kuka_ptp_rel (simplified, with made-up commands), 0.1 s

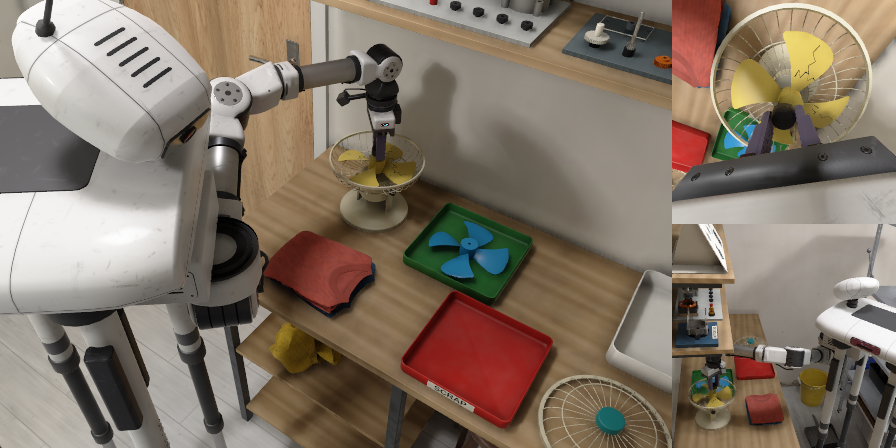R joints -96 113 101 76 65 85 -159, 559 511 203, 1 0 -100, -4 100 0, 31. Torso joints 628. Base. Camera 375 -647 1059, 5 73 -69, 100 -7 0

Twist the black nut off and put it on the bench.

PTP_REL {A1 -0.80, A2 0.50, A3 -1.27, A4 4.09, A5 0.10, A6 -0.14, A7 -0.17}
GRIP(0.0)
